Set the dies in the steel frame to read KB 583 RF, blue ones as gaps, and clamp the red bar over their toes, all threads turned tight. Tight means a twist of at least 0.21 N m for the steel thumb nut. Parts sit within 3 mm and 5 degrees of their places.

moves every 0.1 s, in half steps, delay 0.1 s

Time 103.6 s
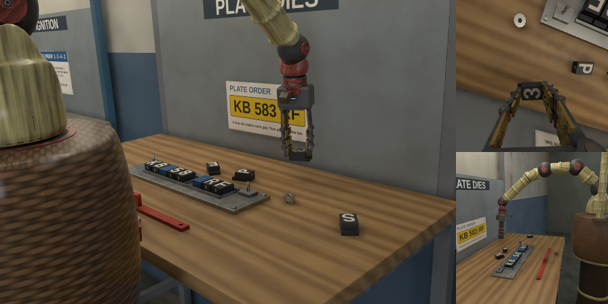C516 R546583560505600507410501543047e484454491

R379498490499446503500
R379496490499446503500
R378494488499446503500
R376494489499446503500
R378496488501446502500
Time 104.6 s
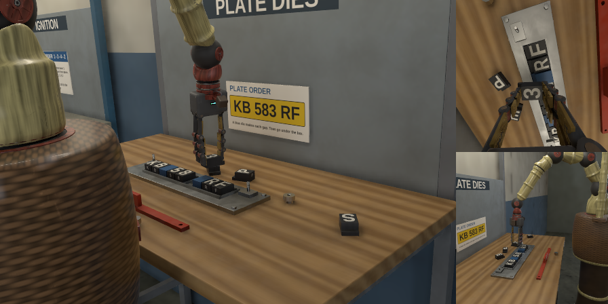C516 R485583557497600507413501451047e455433492

R449516493501474502500
R472518494501482502500
R490512498
hold
R498498496500500500500
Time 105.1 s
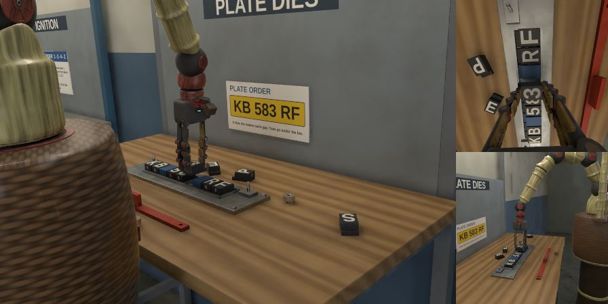C516 R472588556494600507426500433047e450434494

hold
hold
hold
hold
hold
R501496497
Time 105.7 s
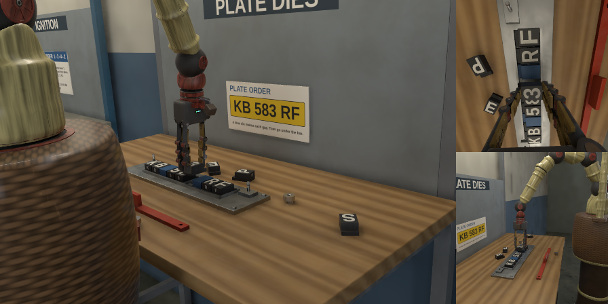C516 R472588556494600506426500433047e450434494

R502496499
hold
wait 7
R497500495
R494506492500498500500
R494514492
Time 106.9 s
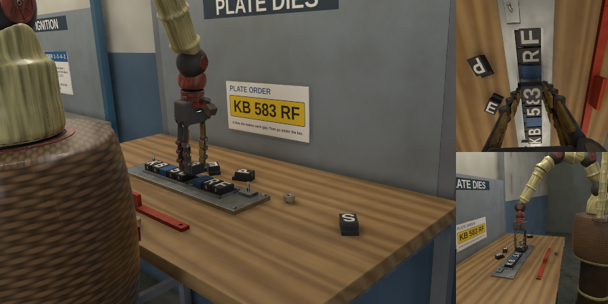C516 R472588556494600506426500433047e450435494

R495518496
R498516496
R499514498
R502508499
R502504499
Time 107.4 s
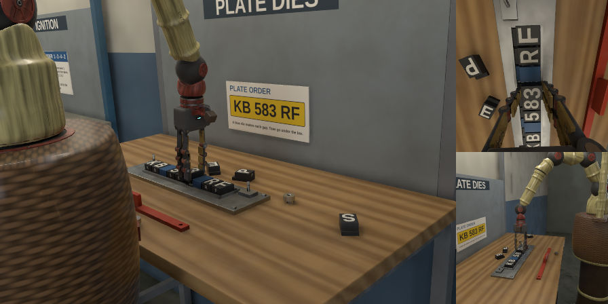C516 R472592556494600506427499432047e451438495

R503504501
R499508498
R499510498
R498508496
hold
